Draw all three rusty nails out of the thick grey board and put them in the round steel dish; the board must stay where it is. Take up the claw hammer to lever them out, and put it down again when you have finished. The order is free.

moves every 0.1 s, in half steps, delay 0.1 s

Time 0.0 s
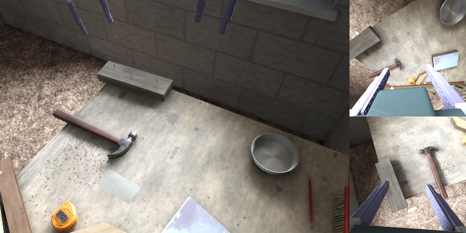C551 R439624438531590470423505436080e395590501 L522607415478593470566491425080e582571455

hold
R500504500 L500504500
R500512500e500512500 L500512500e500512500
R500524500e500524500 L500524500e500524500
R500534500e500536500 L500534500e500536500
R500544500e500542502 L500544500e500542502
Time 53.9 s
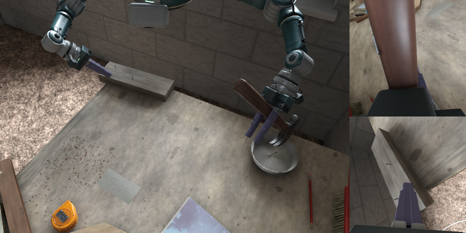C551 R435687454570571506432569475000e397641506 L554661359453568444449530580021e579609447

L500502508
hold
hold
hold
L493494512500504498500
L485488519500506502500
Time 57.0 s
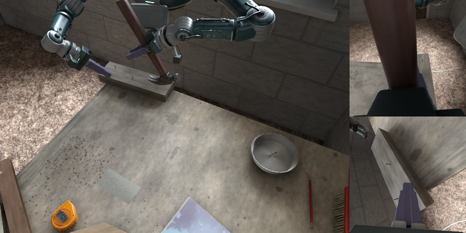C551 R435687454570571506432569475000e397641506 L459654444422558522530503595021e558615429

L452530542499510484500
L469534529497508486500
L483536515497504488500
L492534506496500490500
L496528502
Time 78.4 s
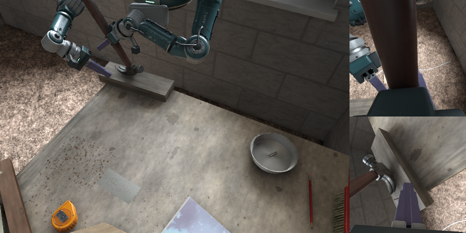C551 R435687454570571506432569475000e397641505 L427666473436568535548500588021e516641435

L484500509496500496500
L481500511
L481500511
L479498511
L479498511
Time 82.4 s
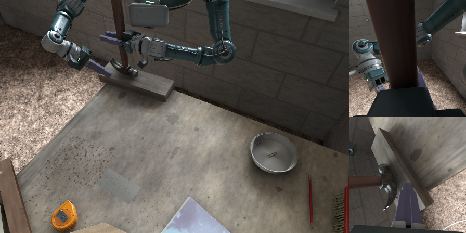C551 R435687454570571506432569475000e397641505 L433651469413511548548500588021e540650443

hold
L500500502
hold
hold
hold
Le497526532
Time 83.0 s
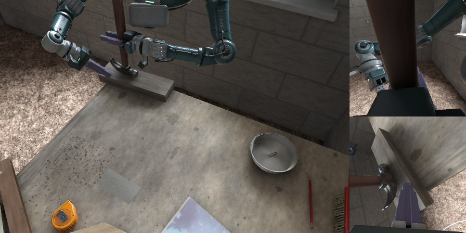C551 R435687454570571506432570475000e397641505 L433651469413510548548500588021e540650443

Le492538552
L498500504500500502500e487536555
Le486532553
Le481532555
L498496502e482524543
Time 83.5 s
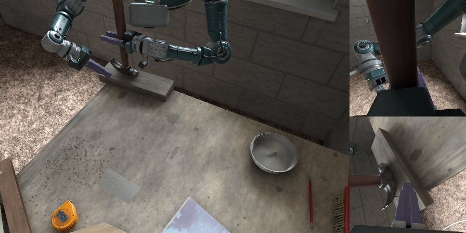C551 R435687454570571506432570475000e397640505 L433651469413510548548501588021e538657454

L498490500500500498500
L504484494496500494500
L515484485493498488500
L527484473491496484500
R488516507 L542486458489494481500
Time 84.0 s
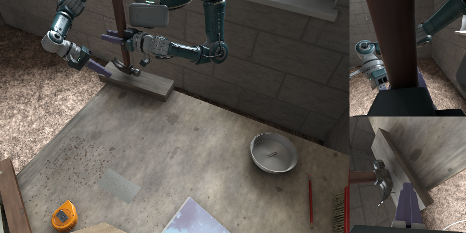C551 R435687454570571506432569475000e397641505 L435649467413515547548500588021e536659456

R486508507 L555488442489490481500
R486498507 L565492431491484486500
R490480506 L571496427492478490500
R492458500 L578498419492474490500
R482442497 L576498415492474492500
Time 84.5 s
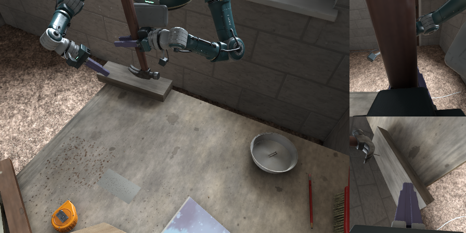C551 R432686455568573507430568476000e396640506 L450647452411531534536501593021e551651449

R472434499 L574498415492474494500e569466523
R464430500 L578500417490472494500e565468533
R456432502e476456495 L580502418490472492500e557466533
R450436502e472446497 L580502416490472492500e547470532
R450448504e478450499 L580504416490472494500e537478530
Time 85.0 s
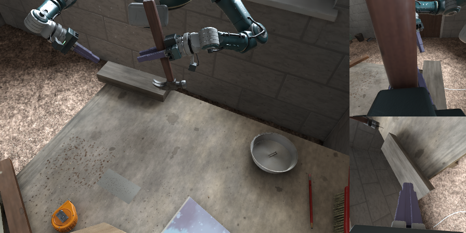C551 R425668455568573507430567476000e391631506 L472647430408538508512506599021e569642456

R458460504e484462499 L580504416490474494500e527484527
R470474505e492474498 L582504418490474492500e519488521
R482484501e496484498 L584504416492472490500e513490517
Re498492500 L586506418492474490500e510492510
L586504416492474492500e508492504
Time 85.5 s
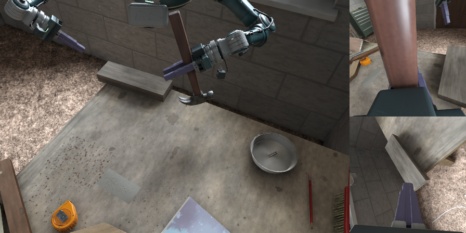C551 R415658456568573507430567476000e387622505 L493648409411543483488514598021e575639463

L586504418492474492500e508490498
L586506418492474490500e508488494
L588506418494472490500e506486490
L590504418494472490500e505484486
L590506420495474488500e505480482
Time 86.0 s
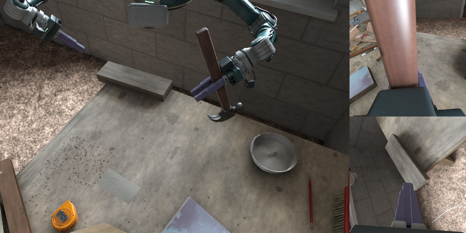C551 R414658456568573507430567476000e387622505 L516650387420545461467521592021e577637463

L592506420495472488500
L594506422495472488500
L589512428495474488500
L579520434496476490500
L567526443498480490500
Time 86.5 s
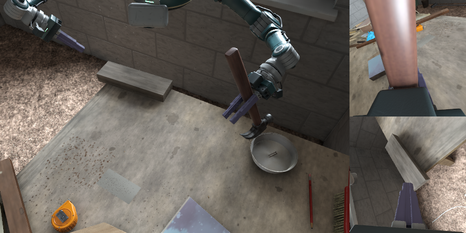C551 R415658456568573507430567476000e387622505 L539652368434548442449528581021e576633457

L550532456498484490500
L533532469
L519530483500494496500
L508520492
L504510496
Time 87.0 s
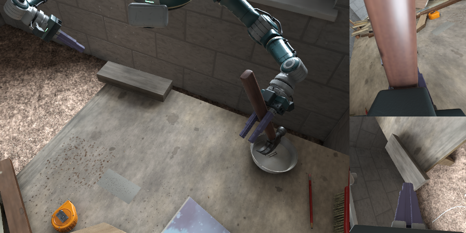C551 R414658456568573507430567476000e387622505 L549660358443549434441531575021e573633452

hold
R500500498 L504498498502500494500
hold
L502496500504500496500
hold
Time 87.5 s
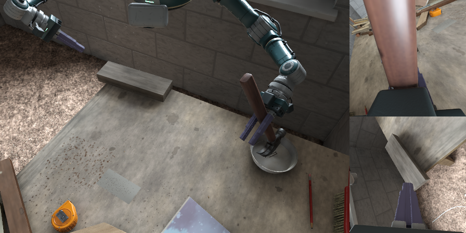C551 R414658456568573507430567476000e387622505 L550662358444550434441532574021e573634452

hold
L502498498
hold
hold
R500500498
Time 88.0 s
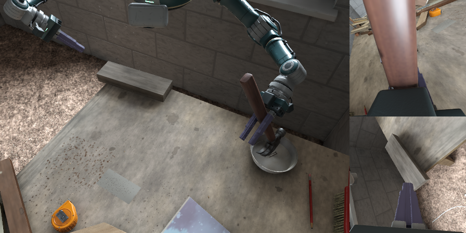C551 R414658456568573507430567476000e387622505 L550662358444550434441531574021e573633452

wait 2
L506502496498502498500
L510506496496502502500
L512512497496502504500
L512518497
L512522499502498496500
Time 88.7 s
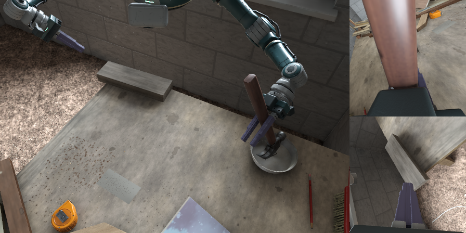C551 R414658456568573507430567476000e387621505 L551664357441546434441531574021e571635451

L512524501508496490500
L510530500513494483500
L504532496517492479500
R500500498 L504530490521490473500
L506534490523488471500
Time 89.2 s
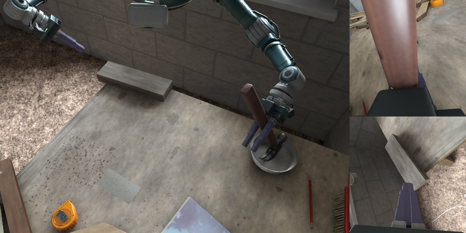C551 R414658456568573507430567476000e387622505 L553670357449556435441532574021e571634450

L504536490521488471500
L504536490521488471500
L508536494523488473500
L514536499523488473500
L518536503521490473500
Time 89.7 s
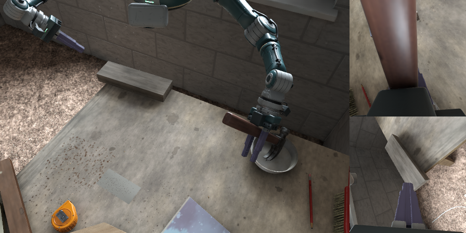C551 R414658456568573507430567476000e387622505 L555680354474580446441532574021e568629442

L522534505521490475500
L526526509517490479500
L524516511513494485500
L518500511506498492500
L510482506500500500500
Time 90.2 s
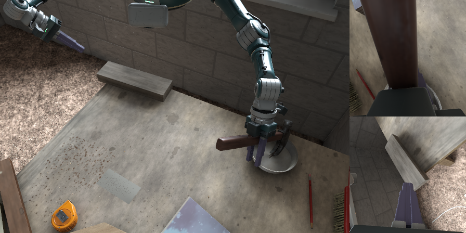C551 R414658456568573507430567476000e387622505 L560687355497591459441531574021e560628435

L506460506494504508500
L498442506487508515500
L490430504483510521500
L486424501483512523500
L486424501481512523500
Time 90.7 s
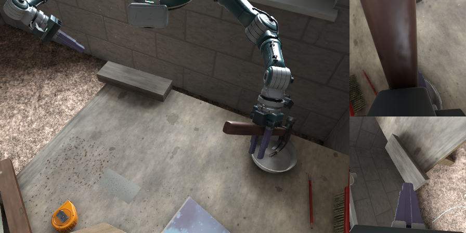C551 R414658456568573507430567476000e387622505 L560677357484586451440531574021e570626442

L488430501483512521500
L492446504487510515500
L494462502492506510500
L498480502
hold
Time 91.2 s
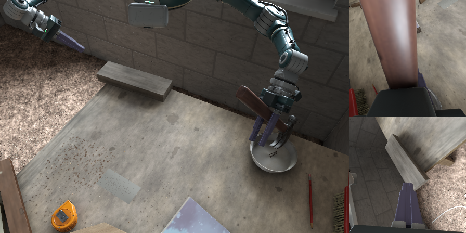C551 R414658456568573507430567476000e387622505 L557662357464572441441531574021e576623448

L502496500
hold
L502496500
L492494500500498500500
L476490501500494504500
L456486502498490508500
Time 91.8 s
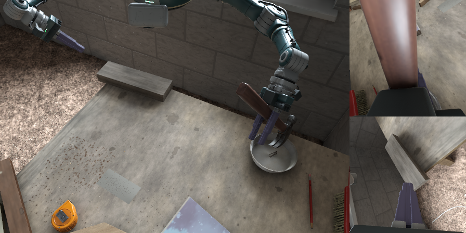C551 R414658456568573507430567476000e387622505 L556661357463571440440531574021e576623448

L440480501495486514500
L424478501493482518500
L412476502491478520500
L408476504489478522500
L410476506489478524500
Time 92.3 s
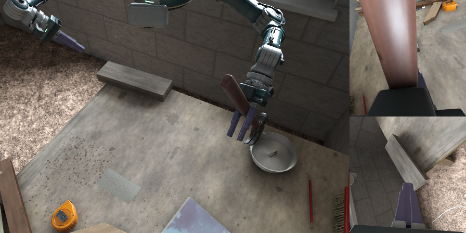C551 R414658456568573507430567476000e387622505 L538656357463561430425525561021e576627451

L412476508489476522500
L412476508487474519500
L416476508485474519500e422584500
L417478512483474519500e406584506
L417480514483474517500e397572509
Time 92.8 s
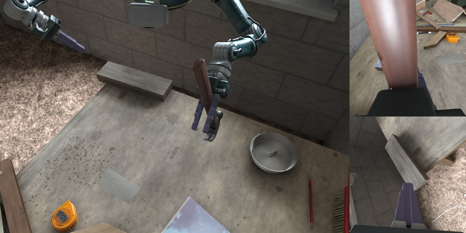C551 R414658456568573507430567476000e387621505 L514651359470544415410515540021e564644451

L419482514483472515500e391560513
L427488517485474515500e395546521
L435500517487476513500e405536530
L449518514490482508500e424526533
L461534510494486504500e448518534
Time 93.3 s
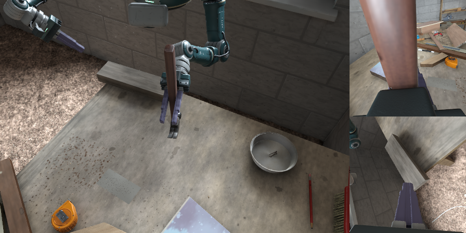C551 R414658456568573507430567476000e387621505 L493648364486525404401504516021e535659457

L478550507498492502500e473512531
L492556504e491508526
L500550500e501506518
L502538500e501504512
L500524500e502502506
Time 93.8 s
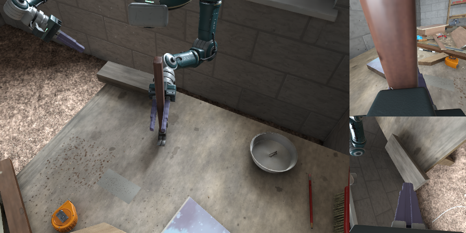C551 R414658456568573507430567476000e387621505 L487660365491520402400502509021e528662464

L500512500502500500500e502500502
L500504498502500502500e502500500
Le500500502
hold
hold
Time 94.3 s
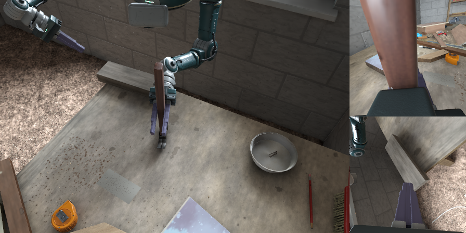C551 R414658456568573507430567476000e387621505 L487664365491521403400501509021e528662465

L500498500502500498500
hold
hold
hold
hold
L500500500500500502540
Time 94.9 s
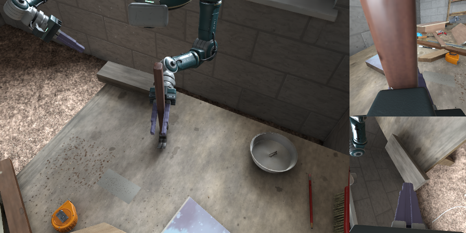C551 R414658456568573507430567476000e387621505 L487664365491521403400502509021e528662465

L500500500500500502540
L498500500500500500540
R500500500 L498500500500500500540
L500502500502500500540
L502502500502500500535
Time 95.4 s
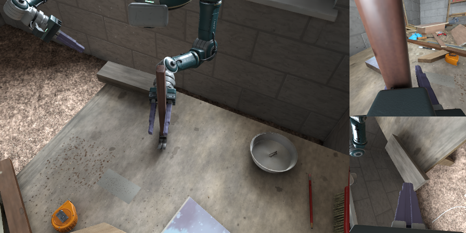C551 R414658456568573507430567476000e387621505 L487663365491521403400502510036e528662465

L500500500500500500500
hold
hold
hold
hold
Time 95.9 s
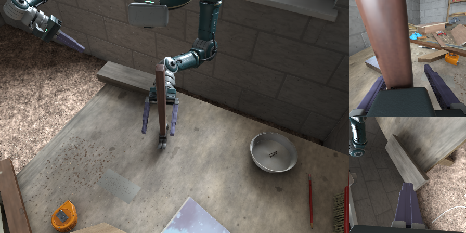C551 R414658456568573507430567476000e387621505 L487664365491521403400502510071e528662465

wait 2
L498500502498504502500
L494500506494510504500
L492496510492518504500
L487492511494524504500
L483490513494532504500
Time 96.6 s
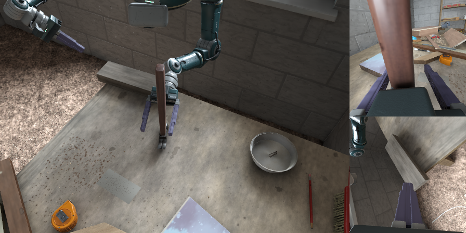C551 R414658456568573507430567476000e387621505 L485663366481517403402500519071e531663466

L481492517494536504500
L483494519496538502500
L485496519498538502500
L487496519500538500500
L489498524500540500500
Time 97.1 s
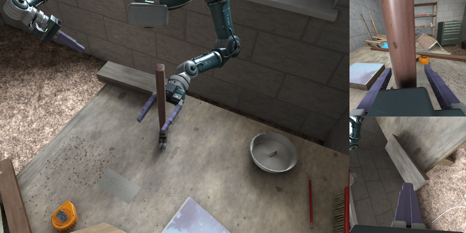C551 R414658456568573507430567476000e387621505 L481661371450513414413499550071e549658462

L493498524500540500500
L497498524502540498500
L499496524500538498500
L501498524500538498500
L503498524502538498500
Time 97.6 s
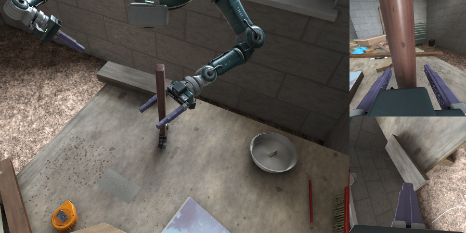C551 R414658456568573507430567476000e387621505 L480661378423513437437499577071e565644453

L507496520502538500500
L509496518500540500500
L511498519500540498500
L513498517500538498500
L513498515500538498500
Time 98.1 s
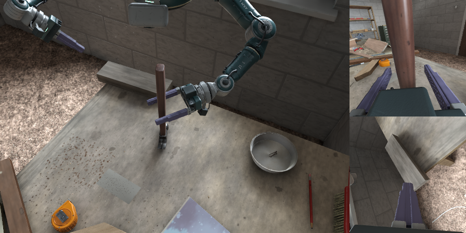C551 R414658456568573507430567476000e387621505 L482660383406515468468499595071e569630444

L513498513502540498500
L514496511502538498500
L512496509500532498500
L510498506500528500500
L508500504500520500500
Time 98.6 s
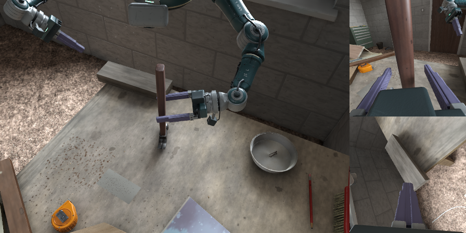C551 R414658456568573507430567476000e387621505 L486659385401516500500499600071e561629436

L504500504500512500500
L502500502500506500500
hold
hold
hold
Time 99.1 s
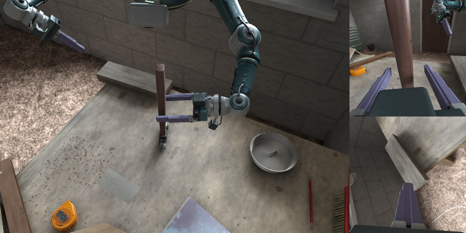C551 R414658456568573507430567476000e387621505 L487659386402516508508499600071e554630432

hold
L502500500
L504498498
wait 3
L500500500500500500460
L500500500500500500460
L500500500500500500460
hold
hold
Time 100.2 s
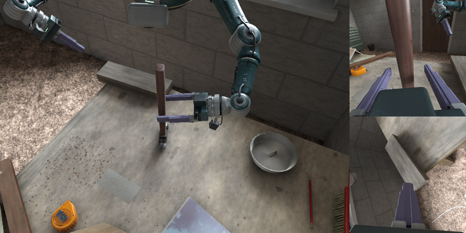C551 R414658456568573507430567476000e387621505 L487659386402516508508499600071e554629432

L500500500500500500460
L500500500500500500460
L500500500500500500460
L500500500500500500463
hold
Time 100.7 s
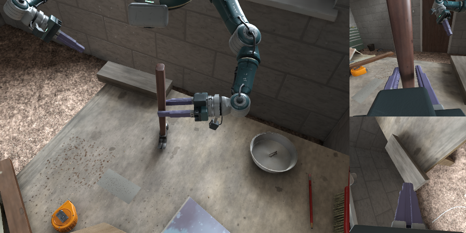C551 R414658456568573507430567476000e387621505 L487659386402516508508499600030e554629432

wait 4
L500502502
hold
hold
L494502504500502496500
L486504505498504490500
L478504507497506484500
L472506509497510478500
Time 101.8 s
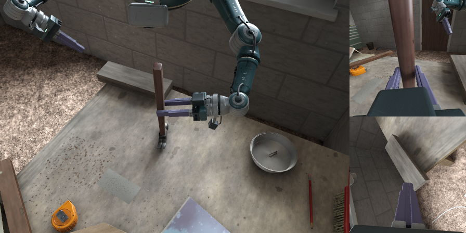C551 R414658456568573507430567476000e387621505 L486659386402519509509499600029e554629432

L465508512497512474500
L459512514495514470500
L459514518493514468500
L459518520493512468500
L461520520493512468500
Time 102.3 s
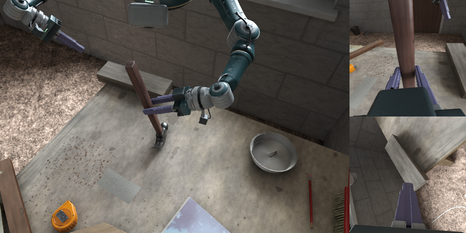C551 R414658455568573507430567476000e387621505 L477660388410541517519500598029e550623428

L465524522493514468500
L467526525491514468500
L469530525489512467500
L473532525489512469500
L475534525489512467500
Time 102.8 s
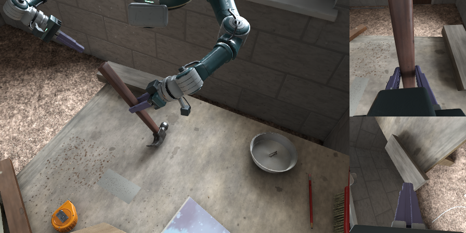C551 R414658456568573507430567476000e387621505 L465665394432570522532500595029e541617423

L477534525489512469500
L477534525487512469500
L479534525487510471500
L481534525485510471500
L483536523485510471500
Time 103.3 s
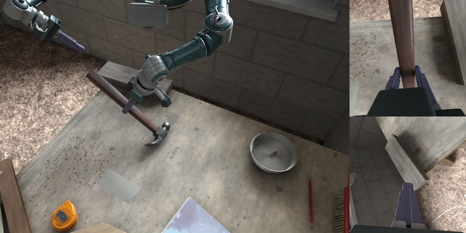C551 R414658456568573507430567476000e387621505 L459675400458589519542500591029e528614421

L487538521485510471500
L489540520485510471500
L493542518485510473500
L495540516485508475500
L497540514485508475500
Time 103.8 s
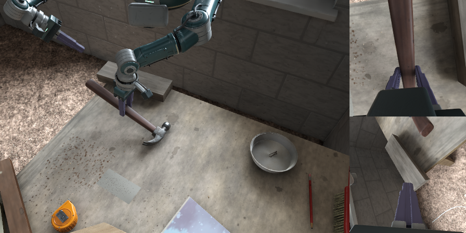C551 R414658456568573507430567476000e387621505 L456686406486599508550500587029e513613424

L499536512485508477500
L500534508487506479500
L502530504487504483500
L502524502489504487500
L502518502492502492500
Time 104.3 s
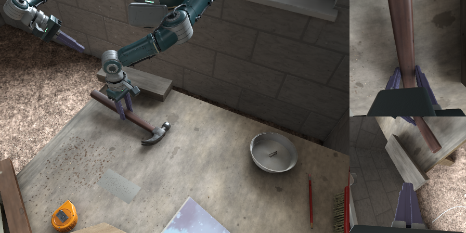C551 R414658456568573507430567476000e387621505 L455696409508600495555500583029e500617430

L500510500494502494500
L500504500
hold
hold
hold
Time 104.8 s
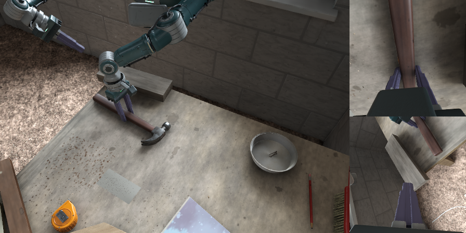C551 R414658456568573507430567476000e387621505 L456698409513599491557500582029e496619432

L498500498498500502500
R500500500500500500540 L498500498498500502540
R500500500500500500540 L500500498498500500540
R500500500500500500540 L500500498500500500540
R500500500500500500540 L500500498500500502540
R500500500500500500540 L498500500500500502540
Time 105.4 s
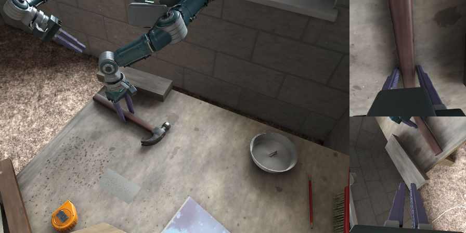C551 R414658456568573507430567476015e387621505 L456698409513599491557500582043e496619432

R500500500500500500540 L498500500498500500533
R500500500500500500540
R500500500500500500540 L500500500500500500500
R500500500500500500534
hold
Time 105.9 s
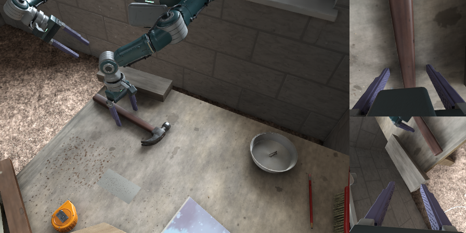C551 R414658456568573507430567476060e387621505 L456698409513599490557501582080e497619432

hold
hold
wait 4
L500496502
L498490502
L498478502
